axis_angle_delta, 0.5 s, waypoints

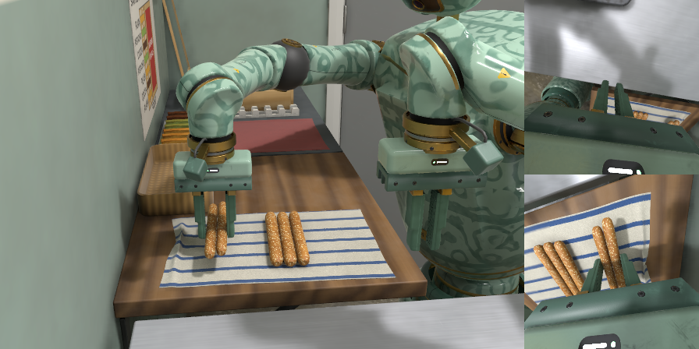R 619 90 46, 1 0 -100, 95 -31 1, 32. L 434 344 122, 0 0 -100, 95 -30 0, 12. Base. Camera 810 809 448, -32 -86 -39, -93 36 -2

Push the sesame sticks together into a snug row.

right position: -8.5 1.6 0.5; rotation: 0.61 0.57 0.55 0.5; gripper: 2.9
left position: 0.0 0.0 0.1
base: 0.0 0.0 0.0
